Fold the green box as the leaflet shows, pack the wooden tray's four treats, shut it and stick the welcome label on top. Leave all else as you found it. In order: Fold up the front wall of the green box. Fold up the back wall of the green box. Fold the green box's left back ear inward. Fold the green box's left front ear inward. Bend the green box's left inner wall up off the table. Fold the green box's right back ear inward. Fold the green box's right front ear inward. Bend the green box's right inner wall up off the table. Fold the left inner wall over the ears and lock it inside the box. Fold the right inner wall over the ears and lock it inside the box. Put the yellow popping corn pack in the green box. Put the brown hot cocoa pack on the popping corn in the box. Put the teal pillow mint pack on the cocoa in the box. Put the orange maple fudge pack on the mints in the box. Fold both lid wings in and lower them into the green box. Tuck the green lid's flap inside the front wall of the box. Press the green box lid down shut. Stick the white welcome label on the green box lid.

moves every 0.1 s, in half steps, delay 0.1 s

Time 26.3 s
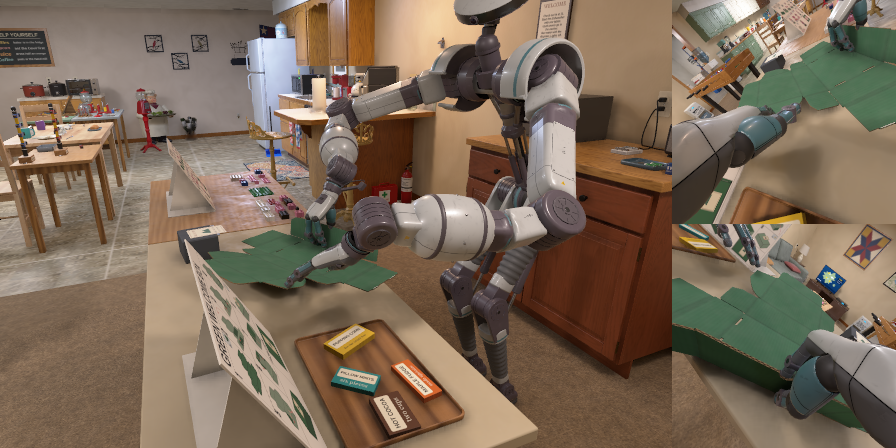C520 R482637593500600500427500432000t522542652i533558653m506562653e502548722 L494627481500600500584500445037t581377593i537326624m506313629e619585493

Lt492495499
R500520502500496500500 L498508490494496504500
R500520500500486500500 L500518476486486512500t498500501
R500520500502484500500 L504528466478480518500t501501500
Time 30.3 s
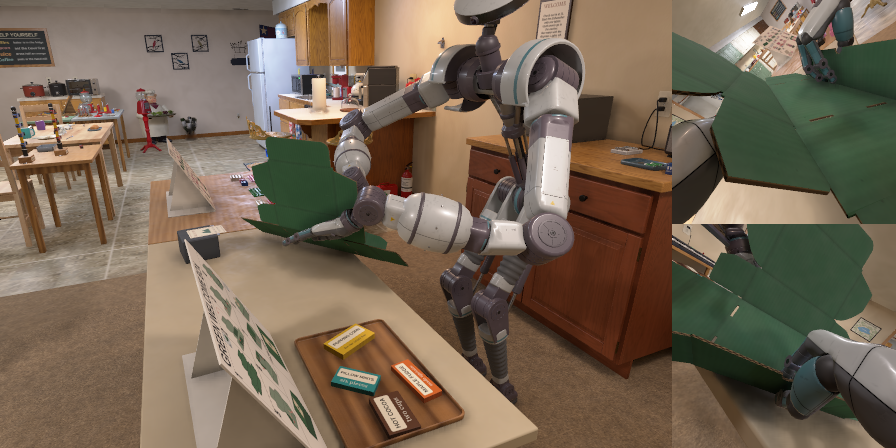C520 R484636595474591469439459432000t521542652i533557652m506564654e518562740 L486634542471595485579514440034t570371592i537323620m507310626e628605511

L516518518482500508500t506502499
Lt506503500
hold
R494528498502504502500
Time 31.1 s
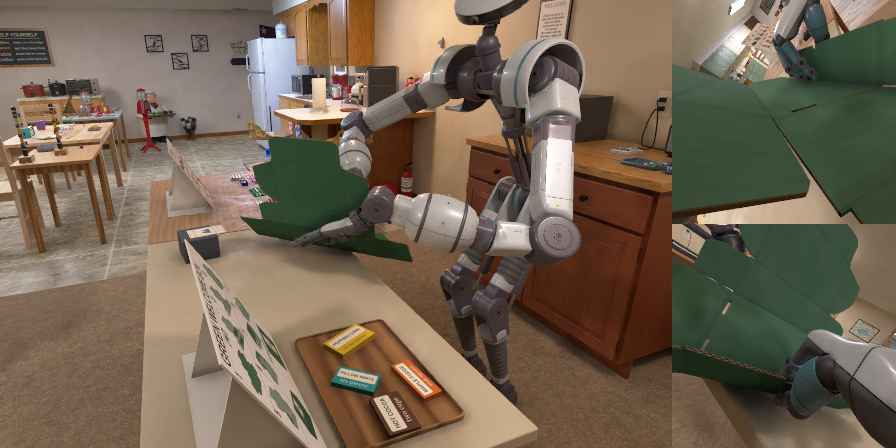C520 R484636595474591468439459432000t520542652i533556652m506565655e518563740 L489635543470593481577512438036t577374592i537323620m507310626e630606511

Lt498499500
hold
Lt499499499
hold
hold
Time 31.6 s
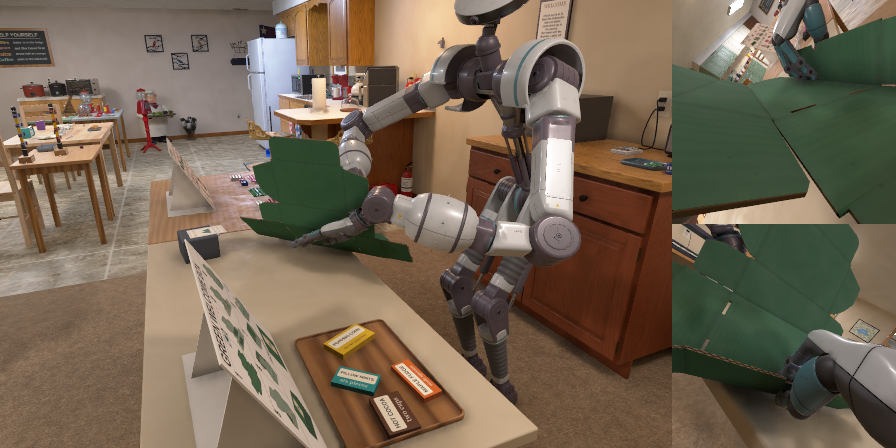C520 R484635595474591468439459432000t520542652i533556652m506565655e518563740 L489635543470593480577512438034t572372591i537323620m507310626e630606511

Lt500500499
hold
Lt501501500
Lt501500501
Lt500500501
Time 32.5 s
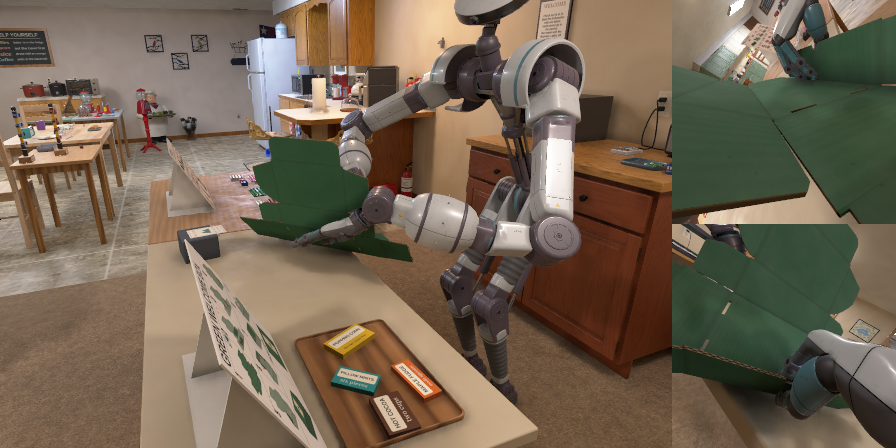C520 R484636595474591468439459432000t520542652i533556652m506565655e518563740 L489635543470593480577512438034t571371592i537323620m507310626e630606511

Lt504501500
hold
hold
hold
hold
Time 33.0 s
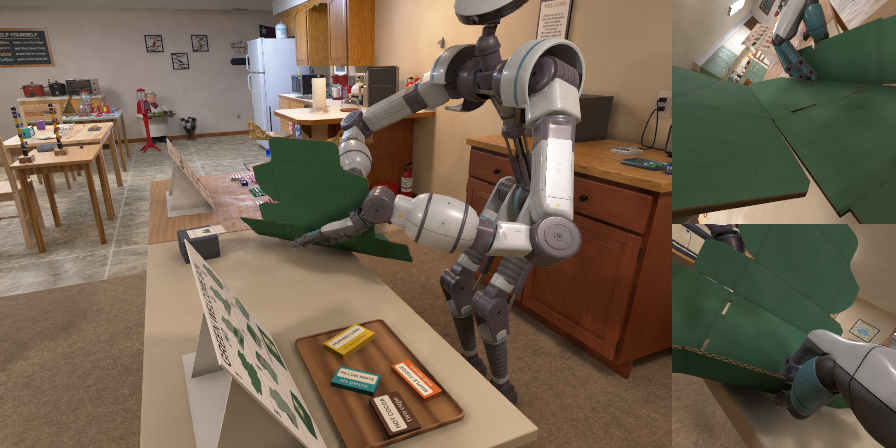C520 R484635595474591468439459432000t520542652i533556652m506565655e518563740 L489635543470593480577512438035t574372592i537323620m507310626e630606511

Lt500500499
hold
Lt500500499
Lt501500500
Lt501500500
Lt501500500
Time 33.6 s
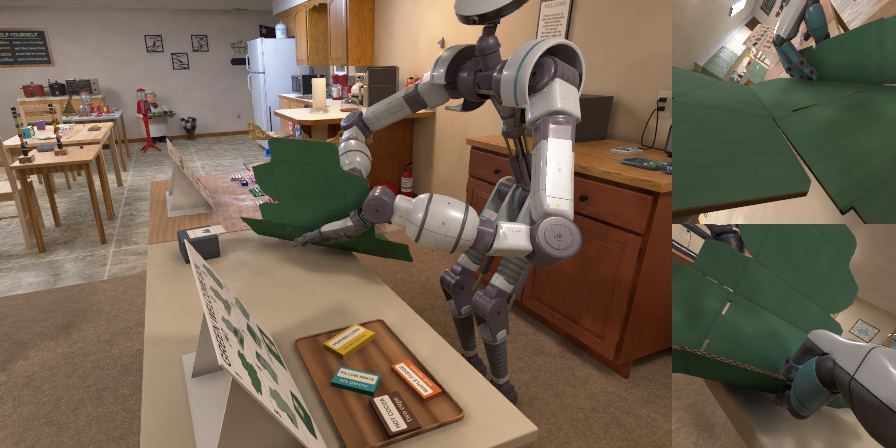C520 R484635595474591468439459432000t520542652i533556652m506565655e518563740 L489635543470593481577512438034t572372591i537323620m507310626e630606511

Lt501500500
hold
Lt502501500
Lt499500500
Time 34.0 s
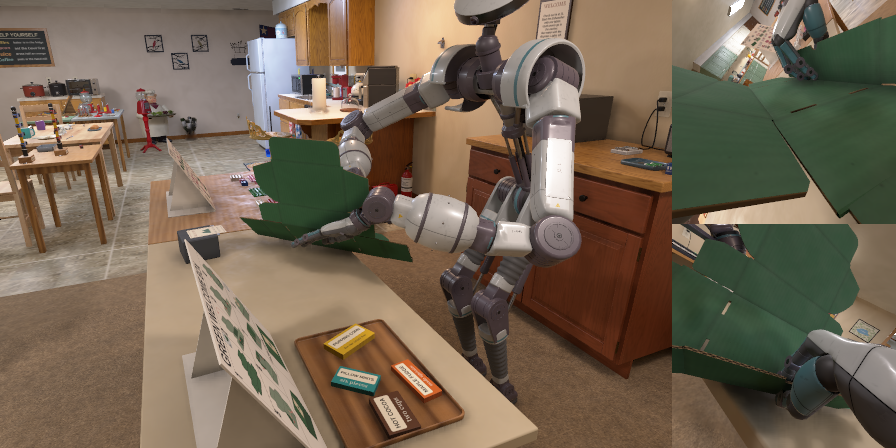C520 R484636595474591468439459432000t520542652i533556652m506565655e518563740 L489635543470593480577512438034t573372592i537323620m507310626e630606511

Lt501501500
hold
Lt503501500
L492508502496496502500t501500500
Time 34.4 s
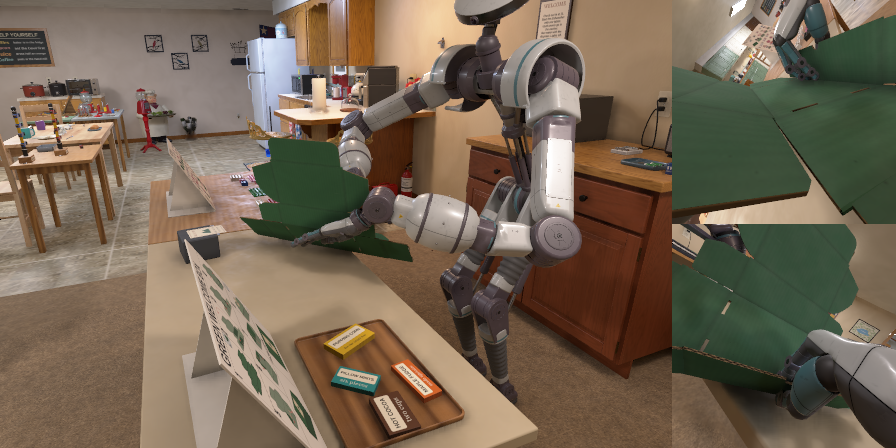C520 R484635595474591468439459432000t520542652i533556652m506565655e518563740 L489635543469593481577513438034t571372592i537323620m507310626e631606511

L478496488508498498500t501500500
R494526498504504500500 L460484467522500494500t502501500
R492526496512504494500 L451480449530502486500
R490526494520502488500 L451486441532504482500
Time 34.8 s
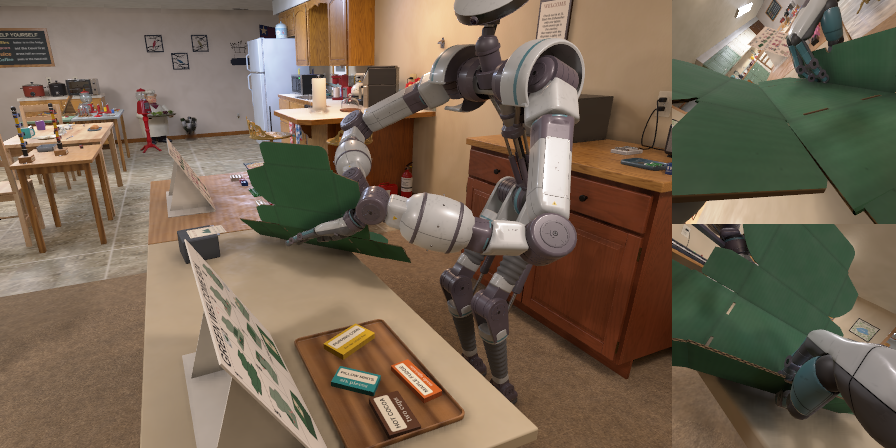C520 R484636595476592470438462432000t521543652i533557652m506565654e517562739 L483632539475597493577516439035t573373592i537323620m507310626e623602509

R488526492524500484500 L453496435530504480500t501500500
R488524492526500480500e457458451 L457508427528504482500t500500499
R488524492526502480500e457458449 L463532426522504490500t500499499
R490524492524502480500e461462449 L471554426516502498500t499499499
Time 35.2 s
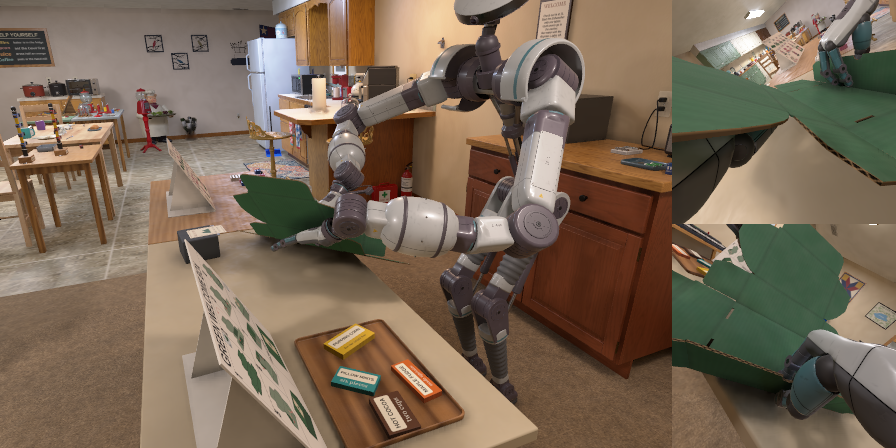C520 R483636594488598486435481427000t521542652i533557652m506564654e508552731 L475633526486598513577519439035t573372592i537323619m507310626e610596507

R492522494524502480500 L499572430504500502500
R492522496522502482500 L525562428494498506500
R494522500516502488500 L557548433490498504500
L573528435490498502500
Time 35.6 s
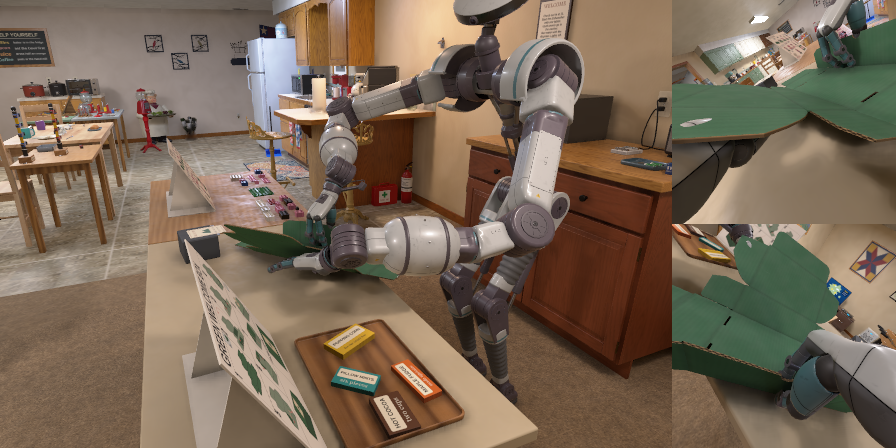C520 R482637593499600499433498425000t521542652i533557652m506564653e502546723 L479645512484598513577521439034t573372591i537323620m507310626e614597507

L581514437492498498500t500500501
L583510441492498496500
L583500447492500486500
L579490455492500480500t499500500
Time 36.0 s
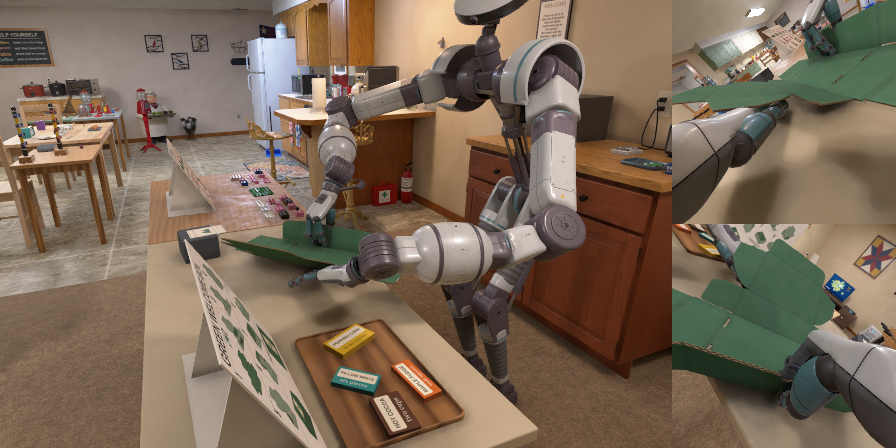C520 R482637593499600499433499425000t521542652i533557652m506564653e502546723 L496647500487599507578515439036t575373592i537323620m507310626e629595500

L548488473494500482500t498499500
L520498490
Lt498499500
Lt501500500i500500501
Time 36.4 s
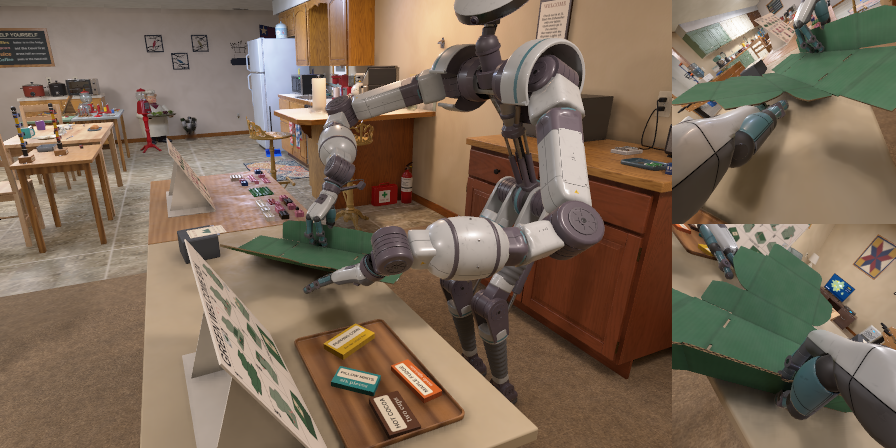C520 R482637593499600499433499425000t521542652i533557652m506564653e502546723 L503645496494600504579507439035t574372592i537323620m507310626e633592496

hold
Li501500500
R498520504 Li501499499
R498512504
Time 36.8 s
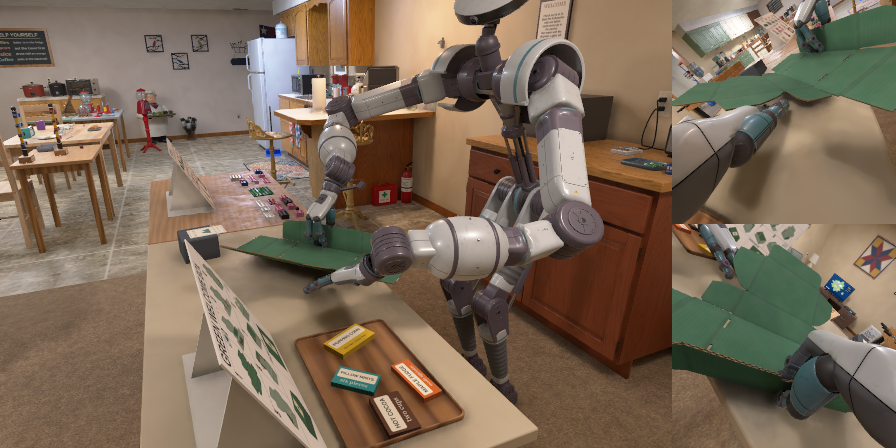C520 R482637593499600499433499425000t521542652i533557652m506564653e502546723 L503645496495600504579507439036t575373592i538323620m507310626e632592496

R498502504 L490500498t498499500
R502500494500510498500 L462496488494496506500t497499500i500501500
R506500482500518498500 L430490475488492514500t498499500i500499498
R510502472500524498500 L414490469486490516500i500499498
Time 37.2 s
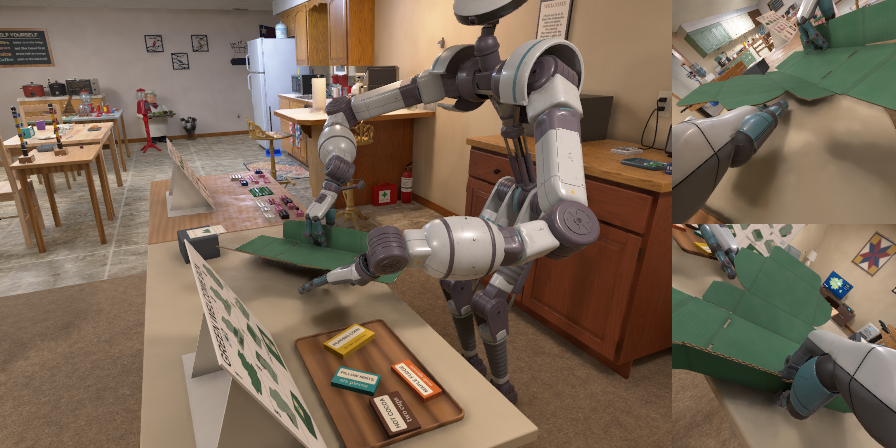C520 R483636592500600500429500429000t521542652i533557653m506564654e502547721 L495644494490600501580508441035t573372592i538322619m507310626e628592497

R510502470500524500500e495520460 L410490467486490516500i499500500
R510504470500524500500 L410490467486490518500t501500500
R508504472500522500500 L410488467484490518500i499501502
R506512484502514500500 L410488467484490518500t501501500i500501501
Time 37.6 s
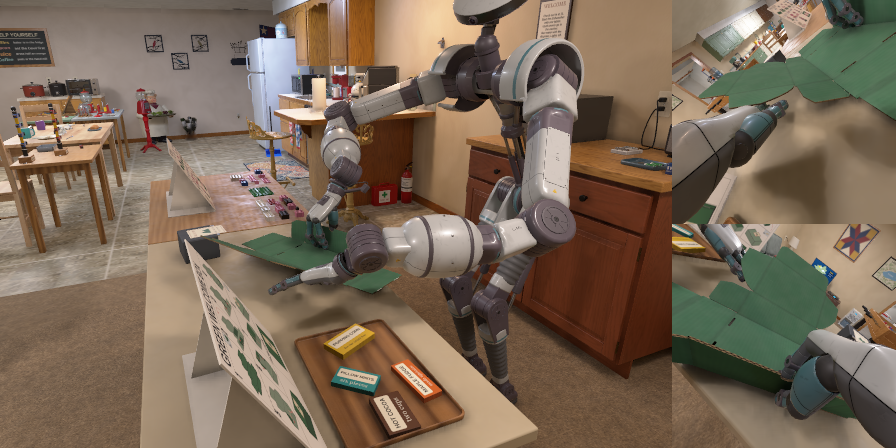C520 R484636586500600500419500442000t521542652i533558653m506563653e501551714 L477642486480597491583512445036t575373592i537322619m507310626e615591500

R504516494 L408488467484490518500
R502522500 L408490467484488518500t498499500
R502528502500500498500 L414492471484490516500
R502530502 L442496481490494510500
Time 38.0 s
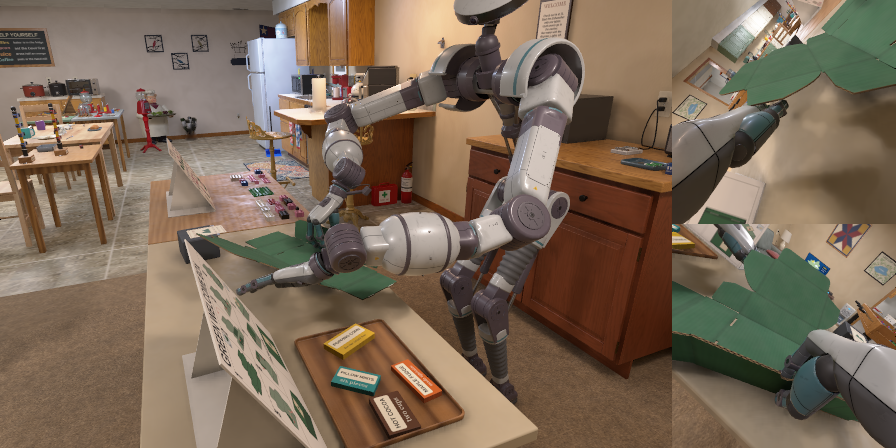C520 R485637585499600500417499444000t521542652i533557653m506563653e501553712 L458639480470593480585517450035t574372592i537323620m507310626e602589505

Lt499500500
L496506496498498502500t501500500
Lt499500500
hold
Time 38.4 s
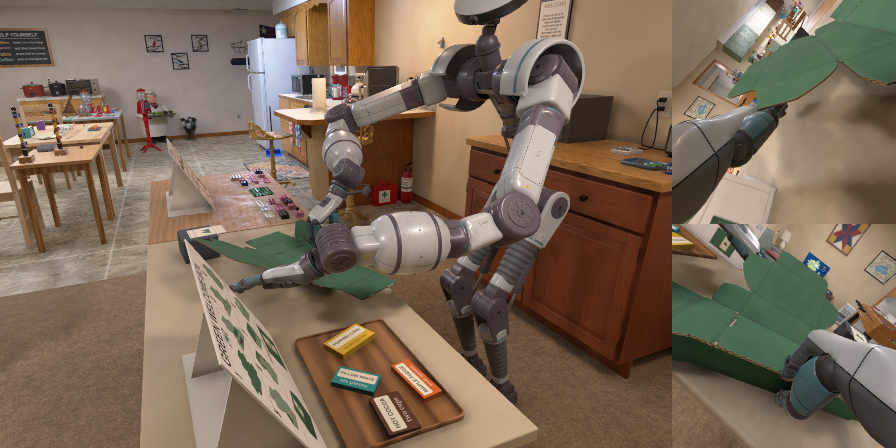C520 R485637585500600500417499444000t521542652i533557653m506563653e501553712 L456638479468592477585517451035t573372591i537323620m507310626e600589506

L510496500500494500500t499500500
L534482504502482500500
L544470509506484498500t499500500
L530466512514502494500t501500500
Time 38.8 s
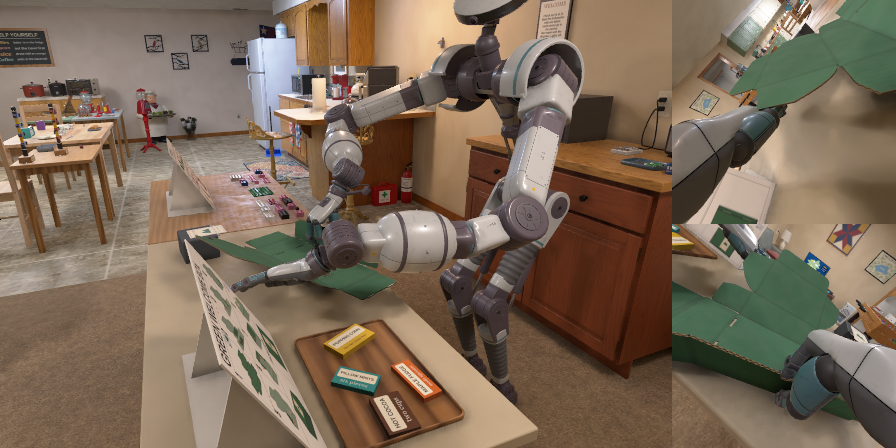C520 R485637585500600500417500444000t521542652i533557653m506563653e501553712 L462635479471593476589518459035t572372591i537323620m507310626e608592504

L512468514518518492500t502500500
L502470518522526492500t501500500
L500468524524530490500
L500464530524530488500
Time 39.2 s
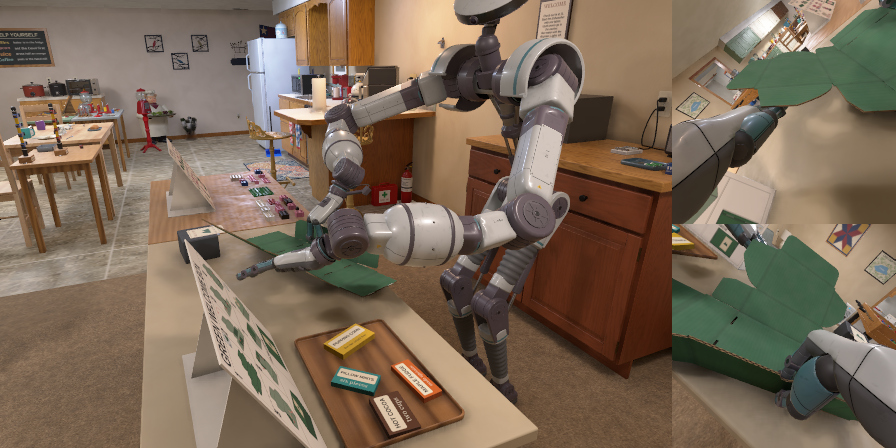C520 R485637585500600500417499444000t521542652i533557652m506562653e501553712 L464628484473596493583519448035t573372592i537323620m507310626e605587501

L501464540524528486500
L501468550522524486500
L501468558518520486500
L501472562516516488500
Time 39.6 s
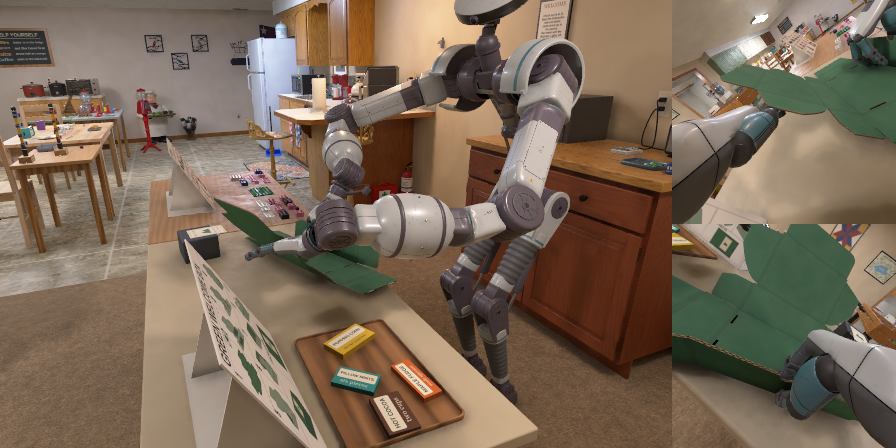C520 R485637585500600499417499444000t521542652i533557652m506562653e501553712 L466621494482598511575521437035t572372592i537323620m507310626e598582501

L505474566512512488500
L509480568508508492500
L511482570502504494500
L513488572
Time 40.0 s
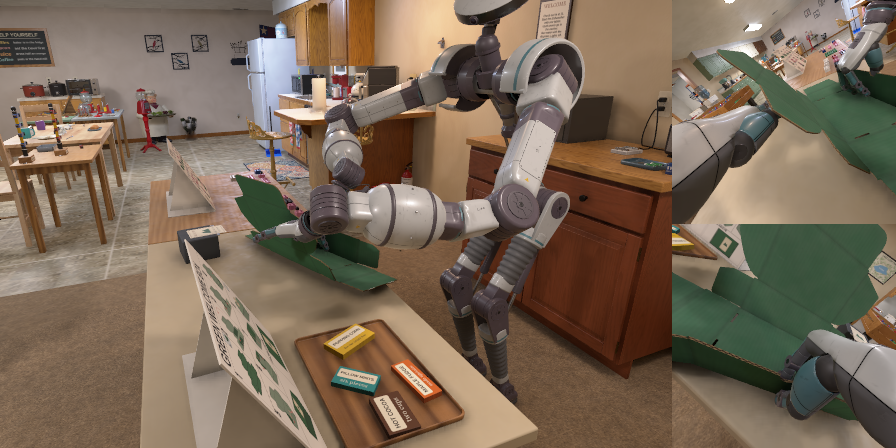C520 R485637585499600499417499444000t521542652i533557652m506562653e501553712 L469616508488598516572520434034t572372592i537323620m507310626e598584503

L511492558500500496500
hold
L498502504
L496504498502502500500
